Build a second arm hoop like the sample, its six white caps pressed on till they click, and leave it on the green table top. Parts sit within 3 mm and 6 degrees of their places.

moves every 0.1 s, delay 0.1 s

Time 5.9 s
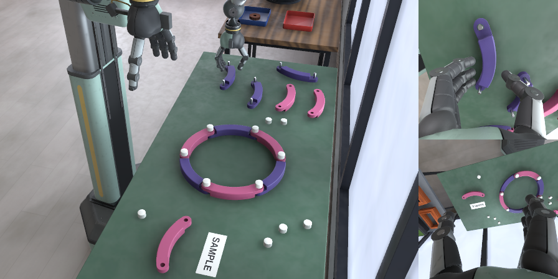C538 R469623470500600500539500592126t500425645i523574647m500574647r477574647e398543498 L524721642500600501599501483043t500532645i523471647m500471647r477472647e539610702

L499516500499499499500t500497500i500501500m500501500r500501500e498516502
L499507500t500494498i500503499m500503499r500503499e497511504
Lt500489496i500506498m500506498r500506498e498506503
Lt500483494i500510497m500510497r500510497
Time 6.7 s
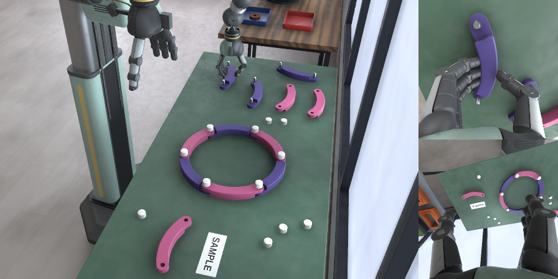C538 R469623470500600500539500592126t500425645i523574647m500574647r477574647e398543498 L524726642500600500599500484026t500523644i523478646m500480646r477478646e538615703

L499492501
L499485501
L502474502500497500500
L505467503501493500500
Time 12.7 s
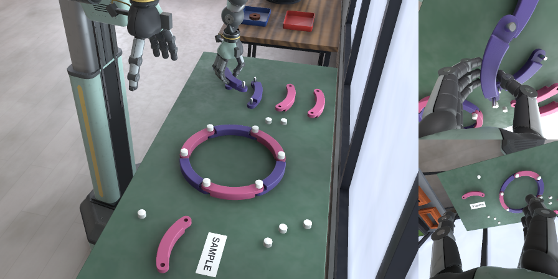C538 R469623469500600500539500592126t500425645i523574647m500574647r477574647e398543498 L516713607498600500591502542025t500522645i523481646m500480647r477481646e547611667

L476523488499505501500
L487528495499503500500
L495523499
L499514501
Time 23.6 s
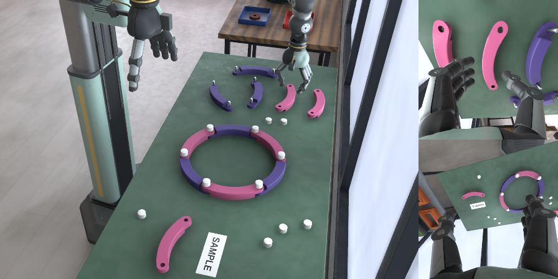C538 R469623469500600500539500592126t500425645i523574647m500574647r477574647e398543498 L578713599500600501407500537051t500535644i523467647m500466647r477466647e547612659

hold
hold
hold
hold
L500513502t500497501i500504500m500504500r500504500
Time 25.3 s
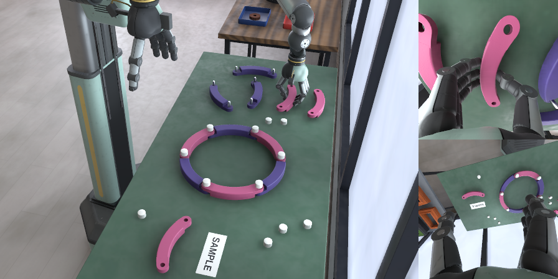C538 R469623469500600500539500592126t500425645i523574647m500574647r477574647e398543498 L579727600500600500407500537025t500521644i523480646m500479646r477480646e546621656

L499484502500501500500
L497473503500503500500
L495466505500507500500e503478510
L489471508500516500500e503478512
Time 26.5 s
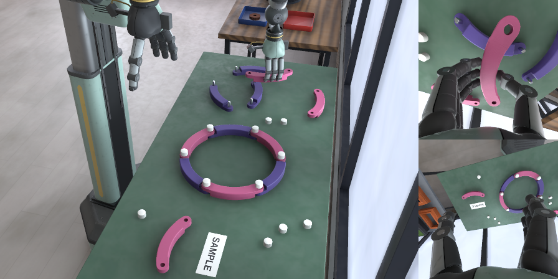C538 R469623469500600500539500592126t500425645i523574647m500574647r477574647e398543498 L556710614501600499502501600025t500522644i523481646m500479646r477480646e546603678

L472498519500542501500
L472499519500543500500
L472501519500543501500
L472500519500544501500e497493511
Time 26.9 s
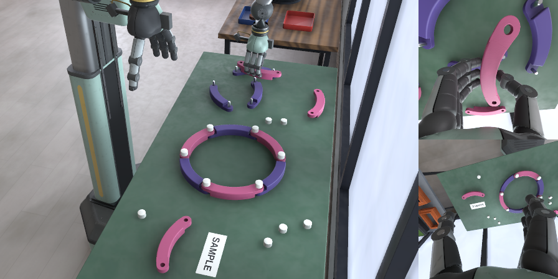C538 R469623470500600500539500592126t500425645i523574647m500574647r477574647e398542497 L544710622499600499562502579025t500522644i523481646m500479646r477480646e545600686

L472500518500543500500e497493509
L472500518500543500500
L472501518500542501500e496508515
L473502518500543501500
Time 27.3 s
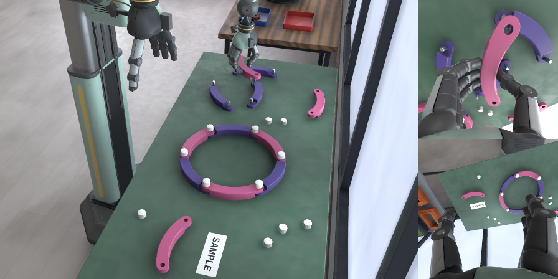C538 R469623469500600500539500592126t500425645i523574647m500574647r477574647e398543498 L532710629498600500597502525025t500522644i523481646m500479646r477480646e543600691

L472503519500543501500
L473502518500542500500e497509509
L473504517500541500500e498514509
L478511514500534500500
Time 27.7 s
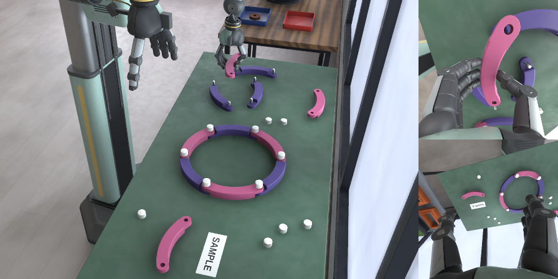C538 R469623470500600500539500592126t500425645i523574647m500574647r477574647e398543498 L520712637497600502592503462025t500522644i523481646m500479646r477480646e542604696

L483516511500526500500
L490516507500515500500
L495512503500507500500e499513500
L498507502
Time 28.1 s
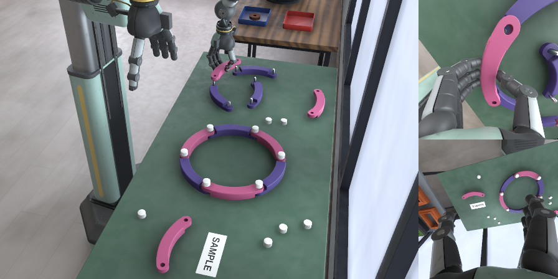C538 R469623470500600500539500592126t500425645i523574647m500574647r477574647e398543498 L515719640498600503579503439025t500522644i523481646m500479646r477480646e541610697

hold
hold
hold
L499499500499500499500
L499501499498501499500
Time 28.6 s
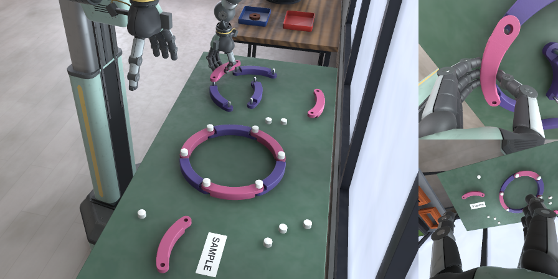C538 R469623470500600500539500592126t500425645i523574647m500574647r477574647e398543498 L515720640498600503579503439025t500522644i523481646m500479646r477480646e541611697

L499503499498501499500
L500504500
L499505501
L499505501
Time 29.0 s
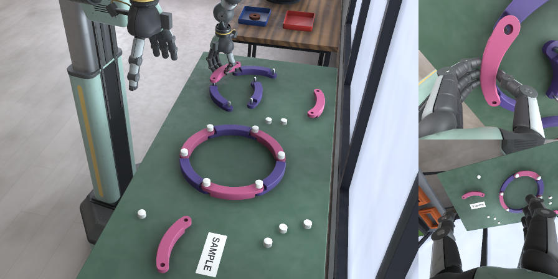C538 R469623470500600500539500592126t500425645i523574647m500574647r477574647e398543498 L515721640499600501578501438025t500522644i523481646m500479646r477480646e541612698

L499506501
L499499501
Lt500489497m500510497r500508497
hold
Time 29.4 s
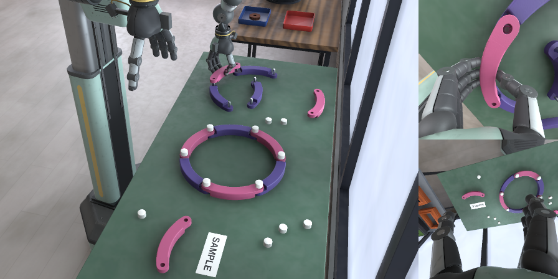C538 R469623470500600500539500592126t500425645i523574647m500574647r477574647e398543498 L515722640500600500578501438025t500521644i523480646m500479646r477480646e541612698

hold
Lt500487496i500506499r500506498
hold
hold
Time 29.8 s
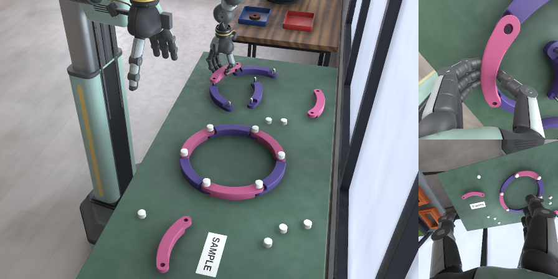C538 R469623470500600500539500592126t500425645i523574647m500574647r477574647e398543498 L515722640499600501578501438025t500522645i523481646m500480646r477481646e541612698

L499498501
L499497501
L499496501501500501500
L499495501502500501500
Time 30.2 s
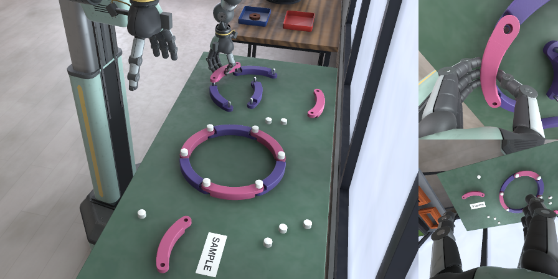C538 R469623470500600500539500592126t500425645i523574647m500574647r477574647e398543498 L515721640499600501578501438025t500522645i523481647m500479646r477481646e541612698

L499496500502501501500
hold
hold
L500499501
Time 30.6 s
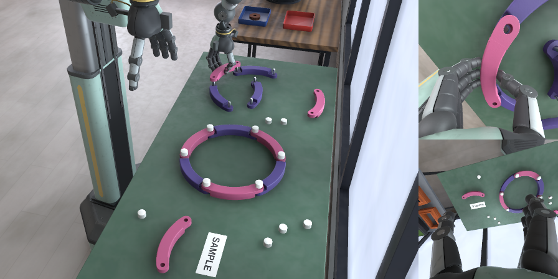C538 R469623470500600500539500592126t500425645i523574647m500574647r477574647e398543498 L515720640498600503578504437025t500522645i523481647m500479646r477481646e542611696

hold
L499499501
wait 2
L499500501
L499502500501501499500
L500503500
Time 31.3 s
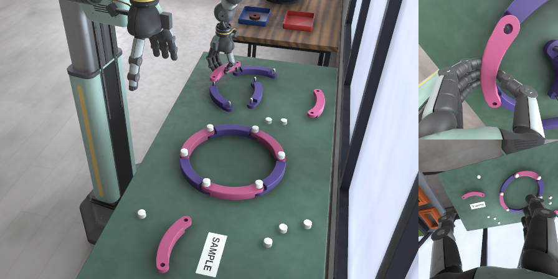C538 R469623470500600500539500592126t500425645i523574647m500574647r477574647e398543498 L515720640498600504577504437025t500522645i523481647m500479646r477481646e542611695

L500504500
L499505501
L499505501
L499505501
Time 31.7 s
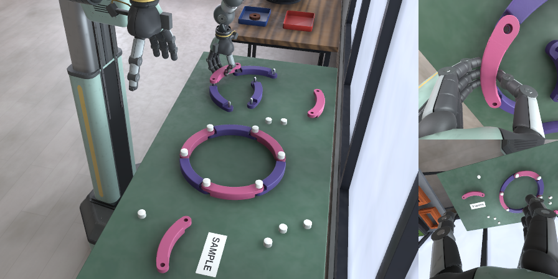C538 R469623470500600500539500592126t500425645i523574647m500574647r477574647e398543498 L515723640498600504577504436025t500522645i523481647m500479646r477481646e542613694

L499505500
L499505500
L499505501
L500505501
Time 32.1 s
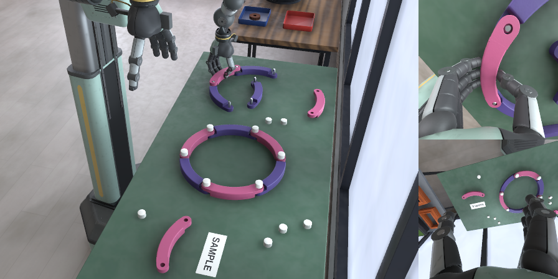C538 R469623470500600500539500592126t500425645i523574647m500574647r477574647e398543498 L515725640498600504577504436025t500522645i523481647m500479646r477481646e542614694

L500504500
L499503500
hold
hold
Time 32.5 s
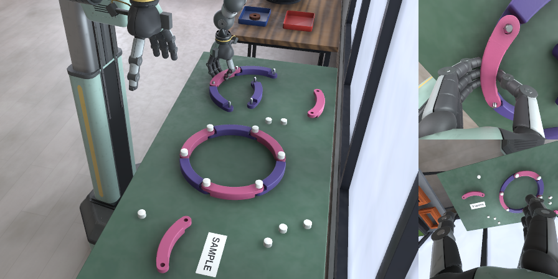C538 R469623470500600500539500592126t500425645i523574647m500574647r477574647e398543498 L515727640499600504577504436025t500522645i523481647m500479646r477481646e542616693

Lt500488496i500506498m500508498r500505499
L499500501t500494498i500503499m500504499r500502499
Lt500501500i500499500m500499500r500499500
hold
Lt500501500i500499500m500499500r500499500
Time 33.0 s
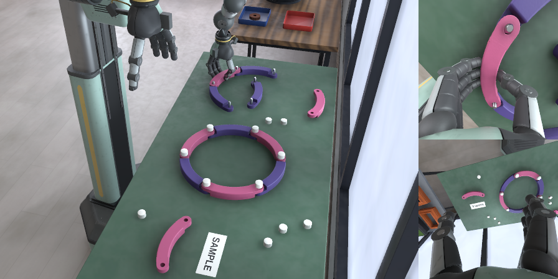C538 R469623470500600500539500592126t500425645i523574647m500574647r477574647e398543498 L515727640499600504577504436028t500524645i523480647m500478646r477480646e542616694

L500499501i500499500m500499500r500499500
L500493501t500502500i500498500m500498500r500498500
L500485501t500506500i500493500m500495500r500494500
L502474498500498500500t500510500i500490500m500491500r500491500
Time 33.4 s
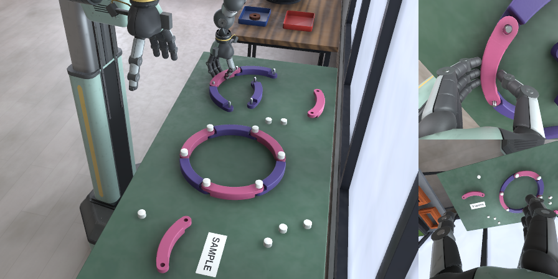C538 R469623470500600500539500592126t500425645i523574647m500574647r477574647e398543498 L515724640498600504577504436032t500526645i523478647m500476647r477478646e542614694

L507467495500497500500t500510500i500489500m500490500r500489500e501477499
L515472488500493500500i500492500e503478494
L523483480499489500500
L531491473499486500500
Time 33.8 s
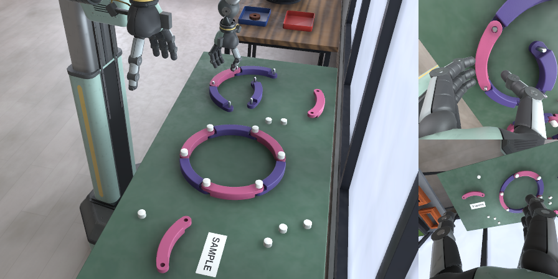C538 R469623470500600500539500592126t500425645i523574647m500574647r477574647e398542498 L521713634498600503583503445050t500534645i523467647m500467647r477468646e543606693

L538495468499483499500
L540498465499482499500
L538501466498482499500e506501475
L534502470498484498500e506501476
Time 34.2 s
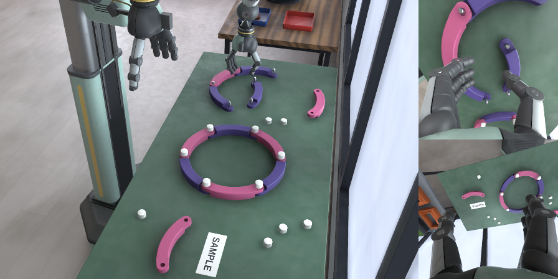C538 R469623469500600500539500592126t500425645i523574647m500574647r477574647e398543498 L539712619498600501595502469051t500535645i523467647m500466647r477467646e546605683

L529502475499486498500e504503477
L521502482499490499500e504503482
L512502490499494499500
L505501496
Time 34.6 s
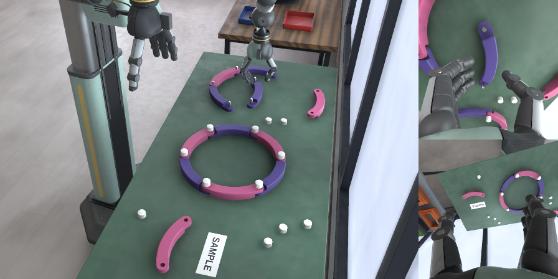C538 R469623469500600500539500592126t500425645i523574647m500574647r477574647e398543498 L549713611500600500599500485051t500535645i523467647m500466647r477467646e547606675

hold
hold
hold
hold
hold
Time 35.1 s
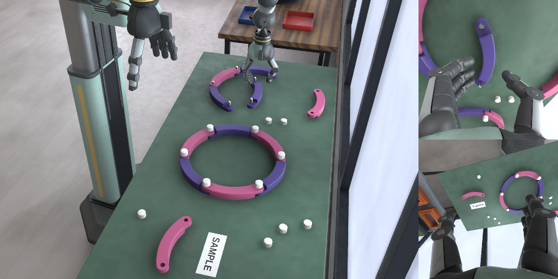C538 R469623470500600500539500592126t500425645i523574647m500574647r477574647e398543498 L549713610501600500599499485051t500535645i523467647m500466647r477467646e547606675

L500500502
hold
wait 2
L499513501t500497500i500504500m500503500r500503501
L499527500t500493500i500507500m500507500r500506501
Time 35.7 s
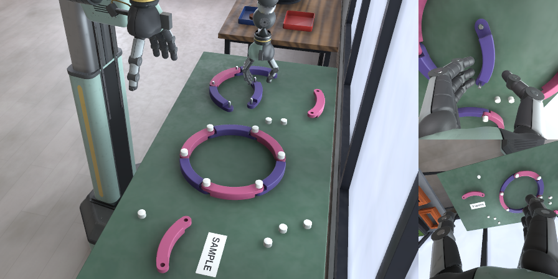C538 R469623470500600500539500592126t500425645i523574647m500574647r477574647e398543498 L550714611501600499599499485051t500535645i523467647m500466647r477467646e547608675

L499530501t500490500i500510500m500510500r500509500
L500524501t500488500i500512500m500512500r500511500
L500514501t500498500i500501500m500501500r500502500
L499506501t500493498i500504499m500503499r500504499
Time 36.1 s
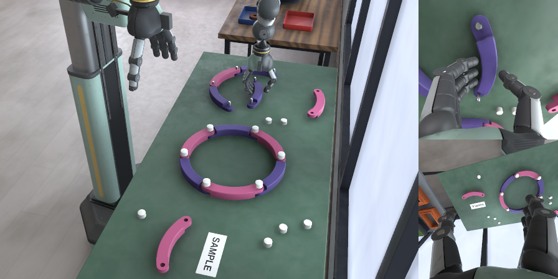C538 R469623469500600500539500592126t500425645i523574647m500574647r477574647e398543498 L549726611500600500599500485032t500526645i523477647m500477647r477476647e547614673

Lt500489496i500505498m500505498r500506498
Lt500483494i500510497m500510497r500510497
hold
Lt500487496i500510498m500506499
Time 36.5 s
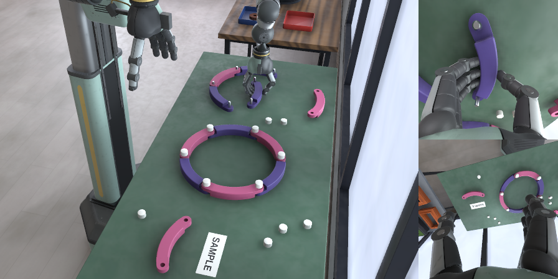C538 R469623470500600500539500592126t500425645i523574647m500574647r477574647e398543498 L549727611501600500599499485026t500523644i523478646m500479645r477477646e547615673

Li500509498r500509498
L500498501
L499492501
L500484501
L503473499500502500500
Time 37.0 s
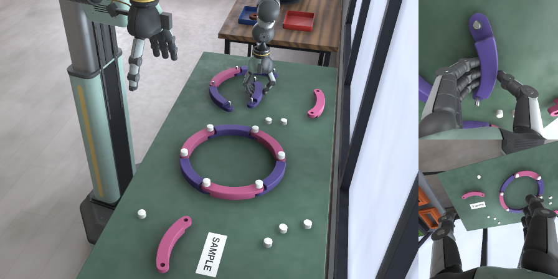C538 R469623469500600500539500592126t500425645i523574647m500574647r477574647e398543498 L549725611501600500599499485026t500523644i523478646m500480646r477478646e547613673

L506467496500504501500
L515471490500510501500e503480490
L525482483501515501500e503484477
L534491477501520501500
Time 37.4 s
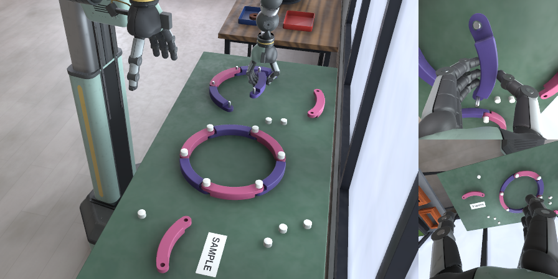C538 R469623470500600500539500592126t500425645i523574647m500574647r477574647e398542498 L555713607500600500596500474026t500523644i523478646m500480646r477478646e547605669

L537499474501523501500
L534506476500521501500
L528514481500517500500
L517523489500511500500
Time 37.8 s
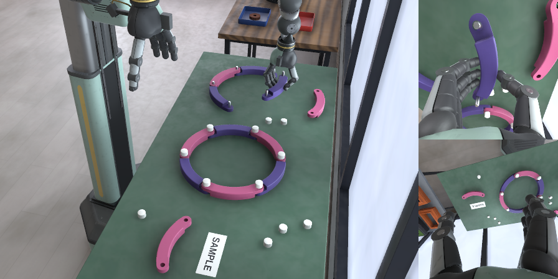C538 R469623469500600500539500592126t500425645i523574647m500574647r477574647e398542498 L570714596497600501584503445026t500523644i523478646m500480646r477478646e547606653

L508527495500506500500
L503523499
L500515501499501499500
L499507501
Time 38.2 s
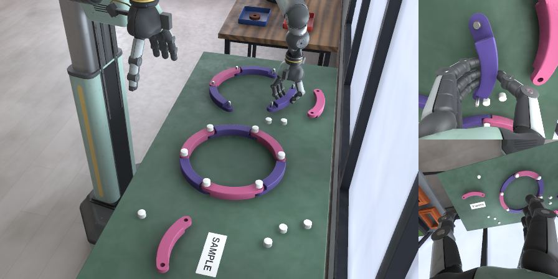C538 R469623469500600500539500592126t500425645i523574647m500574647r477574647e398542498 L574725594497600502579503438026t500523644i523478646m500480646r477478646e546613648

hold
hold
hold
L499499502
L499501502499499500500
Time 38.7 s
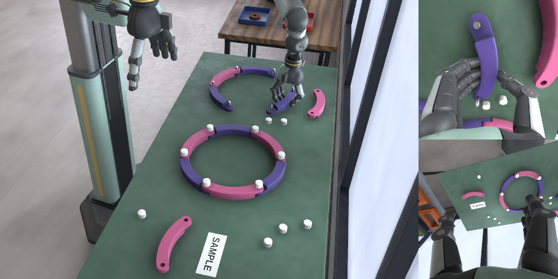C538 R469623469500600500539500592126t500425645i523574647m500574647r477574647e398542498 L574726594498600501578502438026t500523644i523478646m500480646r477478646e546613648

L499502502499499499500
L499501502
L499500502
hold
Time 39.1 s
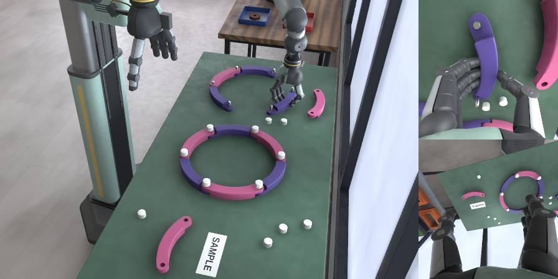C538 R469623470500600500539500592126t500425645i523574647m500574647r477574647e398542498 L574727594499600500579501439026t500523644i523478646m500480646r477478646e546613649

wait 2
L500500501t500493498i500504499m500503499r500504499
Lt500499500i500501500m500501500r500501500
L499500501t500501500i500499500m500499500r500499500
Lm500499500
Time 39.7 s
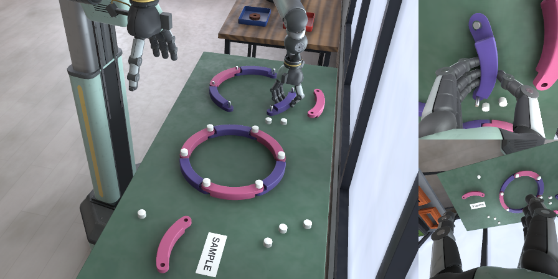C538 R469623469500600500539500592126t500425645i523574647m500574647r477574647e398542498 L574727594499600500579501439028t500525644i523477647m500479646r477476647e546614649

Lt500501500i500499500m500499500r500499500
L499499501t500501500i500499500m500498500r500499500
L499492502t500505500i500494500m500495500r500494500
L499482502t500511500i500491500m500490500r500491500
L500468502499500499500i500491500m500490501r500491500
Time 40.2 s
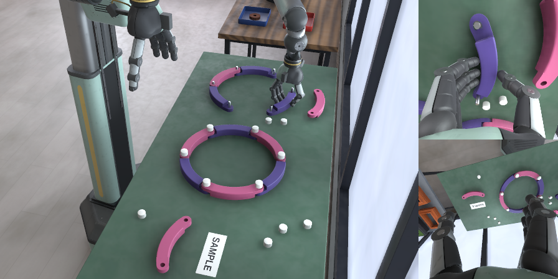C538 R469623469500600500539500592126t500425645i523574647m500574647r477574647e398542498 L574724594499600500579501439036t500528644i523472647m500474646r477472647e546611650

L499460502
L499465501t500503501m500495501e501478505
L500477501m500498500e501483501
L500488501500500500500e500494500
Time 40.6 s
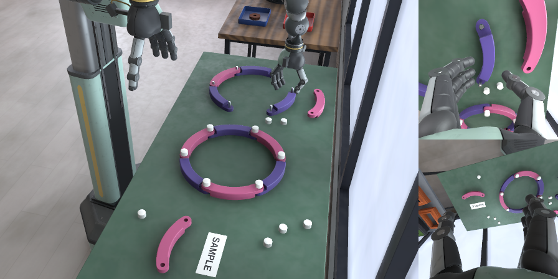C538 R469623470500600500539500592126t500425645i523574647m500574647r477574647e398543498 L574710594500600499579500439051t500535645i523467647m500467647r477466647e547602654

Le500499499
hold
hold
hold
B502496499
